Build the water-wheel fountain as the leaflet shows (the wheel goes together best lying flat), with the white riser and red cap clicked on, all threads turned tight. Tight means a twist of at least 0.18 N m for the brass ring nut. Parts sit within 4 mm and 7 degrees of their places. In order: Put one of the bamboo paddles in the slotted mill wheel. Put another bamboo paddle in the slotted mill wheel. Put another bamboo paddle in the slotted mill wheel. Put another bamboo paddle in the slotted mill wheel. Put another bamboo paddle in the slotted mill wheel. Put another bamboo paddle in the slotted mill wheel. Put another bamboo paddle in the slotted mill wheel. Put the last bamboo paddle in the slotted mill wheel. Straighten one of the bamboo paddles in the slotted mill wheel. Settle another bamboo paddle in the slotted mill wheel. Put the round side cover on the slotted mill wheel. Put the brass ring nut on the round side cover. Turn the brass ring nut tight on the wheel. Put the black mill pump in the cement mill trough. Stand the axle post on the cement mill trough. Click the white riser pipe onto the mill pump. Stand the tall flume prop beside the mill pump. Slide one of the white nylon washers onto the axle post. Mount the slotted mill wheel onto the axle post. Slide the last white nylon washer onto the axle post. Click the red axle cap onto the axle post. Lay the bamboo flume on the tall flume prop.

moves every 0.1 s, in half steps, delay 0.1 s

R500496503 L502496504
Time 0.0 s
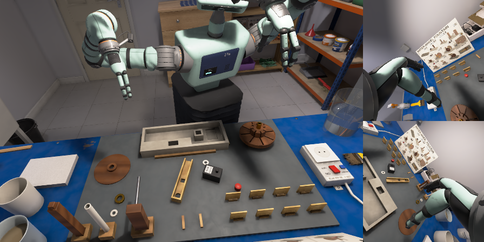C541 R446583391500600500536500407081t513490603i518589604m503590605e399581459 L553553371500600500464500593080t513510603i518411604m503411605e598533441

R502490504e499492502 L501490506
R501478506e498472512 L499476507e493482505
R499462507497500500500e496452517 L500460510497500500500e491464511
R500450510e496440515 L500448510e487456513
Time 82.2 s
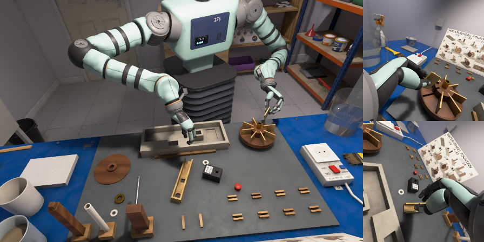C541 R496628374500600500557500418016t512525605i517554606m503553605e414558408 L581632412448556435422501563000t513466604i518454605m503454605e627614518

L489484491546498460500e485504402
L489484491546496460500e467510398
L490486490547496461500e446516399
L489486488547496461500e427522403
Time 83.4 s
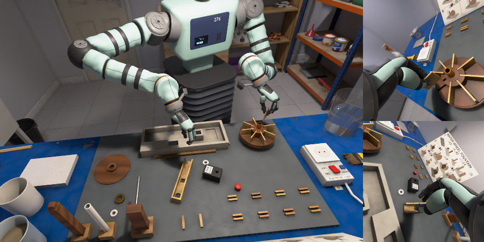C541 R496628374500600500557500418016t512525605i517554606m503553605e414558408 L577630408502600496421504561000t513466604i518454605m503454605e597621477

hold
hold
Lt500489496
hold
hold
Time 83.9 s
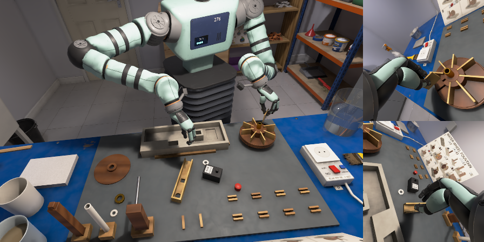C541 R496628374500600500557500418016t512525605i517554606m503553605e414558408 L576630407502600495421504561000t513466604i518454605m503454605e598621477

hold
L500504503498506499500
L500512503500512497500e546478494
L500514503501512498500e545476493
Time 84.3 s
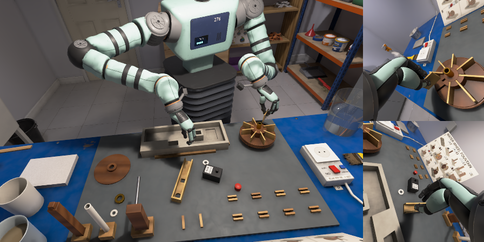C541 R496628374500600500557500418016t512525605i517554606m503553605e414558408 L576631407502600495422505562000t512466604i518454605m503454605e600620477

L500514503501510498500
L502510501
L502508501
L500504503
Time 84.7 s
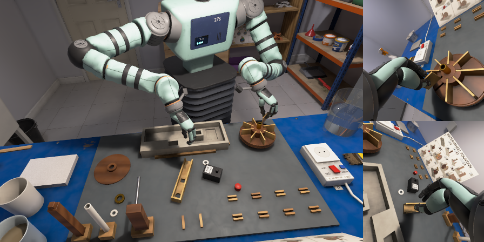C541 R496628374500600500557500418016t512525605i517554606m503553605e414558408 L576634407504600495427506568000t512466604i518454605m503454605e607617476

hold
hold
L500508503
L499518502
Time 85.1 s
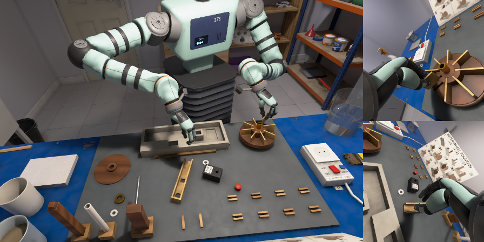C541 R496628374500600500557500418016t512525605i517554606m503553605e414558408 L576635407504600496427506568000t512466604i518454605m503454605e607617476

L498520499
L497520497
L497518497
L500516500
